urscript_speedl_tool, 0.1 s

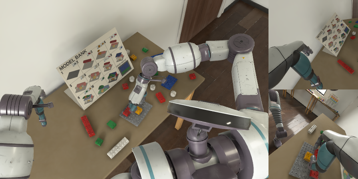R 15 1173 659, 0 100 0, -61 0 -79, 15, tips 24 34 134, 26 83 136, 9 54 93. L -398 907 501, -1 100 0, 27 0 -96, 119, tips 22 14 152, 30 -130 154, 6 -130 154. Base. Camera 1240, 0 84 55, 100 0 0

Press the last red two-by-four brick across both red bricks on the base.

speedl(in_tool([0.000, 0.000, 0.000, 0.00, 0.00, 0.00]), a=5) # right
rq_move(156) # right
set_thumb([0.005, -0.128, 0.080]) # right
set_index([0.008, 0.158, 0.063]) # right
set_middle([-0.011, 0.144, 0.232]) # right
speedl(in_tool([0.000, 0.000, 0.000, 0.00, 0.00, 0.00]), a=5) # left
rq_move(0) # left
set_thumb([0.000, 0.000, 0.000]) # left
set_index([0.000, 0.000, 0.000]) # left
set_middle([0.000, 0.000, 0.000]) # left
set_base([0.000, 0.000, 0.00])
